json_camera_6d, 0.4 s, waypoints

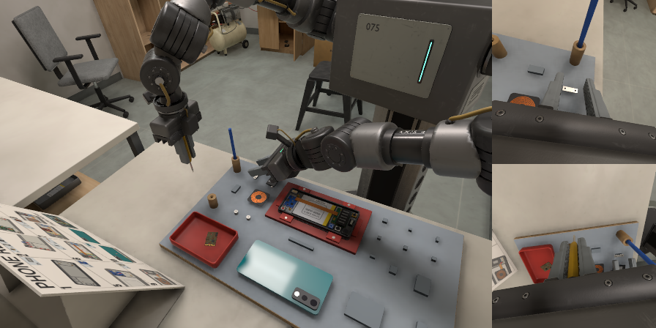R -138 -20 679, 11 75 65, 46 -62 64, 14. L 30 9 751, -62 20 76, 54 -60 60, 32. Camera 552, -10 -75 -65
{"right": {"position": [-0.138, -0.020, 0.679], "rotation": [-0.880, -0.233, 0.413, 0.462, -0.617, 0.637], "gripper": 0.014}, "left": {"position": [0.030, 0.009, 0.751], "rotation": [-0.568, -0.778, -0.267, 0.536, -0.596, 0.598], "gripper": 0.032}}

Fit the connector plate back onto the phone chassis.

{"right": {"position": [-0.138, -0.020, 0.679], "rotation": [-0.880, -0.233, 0.413, 0.462, -0.617, 0.637], "gripper": 0.000}, "left": {"position": [0.031, 0.023, 0.763], "rotation": [-0.565, -0.780, -0.270, 0.530, -0.594, 0.605], "gripper": 0.032}}
